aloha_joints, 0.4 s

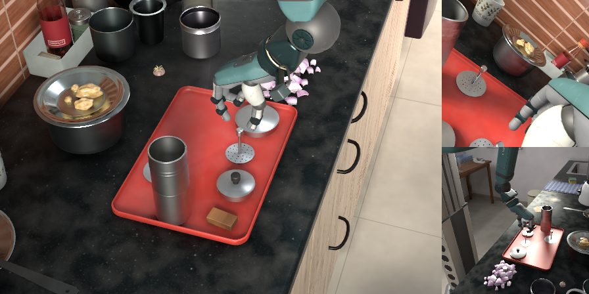R joints 13 79 117 -53 1, 447 -75 91, 1 1 -100, 97 -24 0, 19, tips 15 22 124, 15 68 125, 6 43 74. Torso joints 980. Camera 208 792 894, 21 -69 -69, -96 -27 -3
[0.230, 1.385, 2.035, -0.926, 0.018, 0.20, 0.015, 0.022, 0.124, 0.015, 0.068, 0.125, 0.006, 0.043, 0.074, 0.980]

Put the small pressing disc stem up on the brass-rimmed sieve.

[0.243, 1.390, 2.028, -0.924, 0.003, 0.18, 0.015, 0.024, 0.124, 0.015, 0.070, 0.125, 0.006, 0.043, 0.075, 0.980]
